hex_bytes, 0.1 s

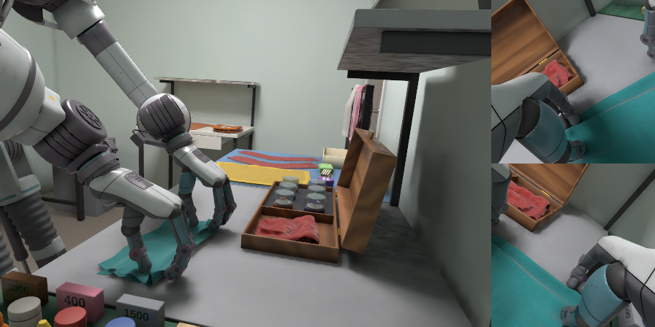R -127 292 521, 11 99 -2, 98 -11 -19, 31, tips 21 32 153, 30 83 154, 5 83 154. L -77 295 720, 1 100 -1, -96 1 28, 27, tips 21 -35 153, 30 -81 154, 6 -82 154. Camera 1096, 1 22 98, 100 -6 0

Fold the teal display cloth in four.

800800800800800800AE2800800800800800800800800800800800800800800800E197FF8268078007ED80A800800800
